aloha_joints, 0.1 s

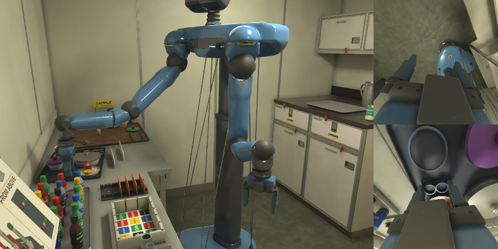R joints 4 47 48 0 -94 26, 688 -257 907, 0 0 -100, -50 -87 0, 59. L joints 55 -8 121 0 -113 -35, 246 453 865, 0 0 -100, 34 -94 0, 94. Torso joints 700. Base. Camera 1083 988 1445, -64 -72 -26, -75 67 -1
[0.960, -0.148, 2.117, 0.000, -1.971, -0.611, 1.00, 0.069, 0.815, 0.836, 0.001, -1.649, 0.451, 0.63, 0.700, 0.000, 0.000, 0.000]

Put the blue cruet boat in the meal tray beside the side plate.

[0.961, -0.148, 2.117, 0.000, -1.971, -0.611, 1.00, 0.069, 0.817, 0.822, 0.002, -1.637, 0.451, 0.75, 0.700, 0.000, 0.000, 0.000]
